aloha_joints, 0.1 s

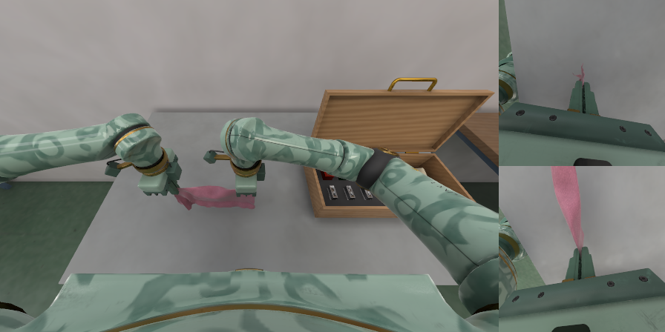R joints 65 11 -75 110 115 -136 51, 347 8 158, 1 0 -100, 100 1 1, 2. L joints 79 57 -88 130 -137 104 -49, 349 218 158, 0 -1 -100, 100 0 0, 2. Torso joints 385. Base. Head 0 54. Camera 123 0 591, 58 0 -81, 0 -100 0
[1.373, 0.988, -1.540, 2.266, -2.399, 1.821, -0.861, 0.02, 1.136, 0.186, -1.315, 1.914, 1.999, -2.372, 0.895, 0.02, 0.385, 0.000, 0.000, 0.000, 0.001, 0.950]

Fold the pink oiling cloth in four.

[1.348, 1.021, -1.553, 2.362, -2.431, 1.825, -0.800, 0.00, 1.135, 0.192, -1.360, 1.997, 2.011, -2.365, 0.984, 0.05, 0.385, 0.000, 0.000, 0.000, 0.000, 0.950]
